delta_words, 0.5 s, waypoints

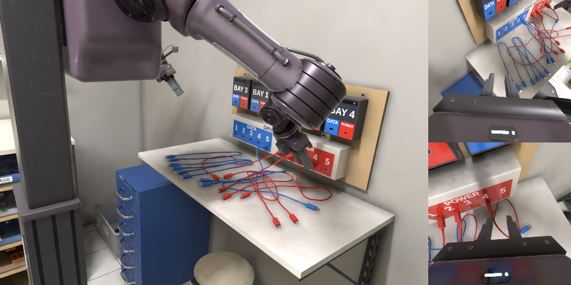R 290 344 882, 56 80 22, 37 0 -93, 31. L -130 213 1266, 61 79 -9, -15 0 -99, 23. Base. Camera 453, 2 31 95, 100 -5 0

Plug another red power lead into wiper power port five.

R left 26 down 21 near 51 cw 33 open 1 L away 1 B500500500
